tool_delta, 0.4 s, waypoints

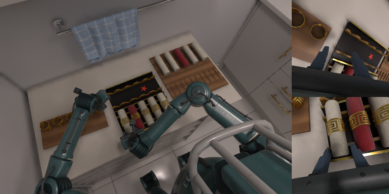R -75 847 224, -25 82 52, 91 0 42, 48. L -206 770 355, 6 90 43, 73 -33 60, 55. Base. Camera 893, 0 90 44, 100 0 0

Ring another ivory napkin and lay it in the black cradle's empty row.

R534514470500500500504 L505492506505507504500 B500500500
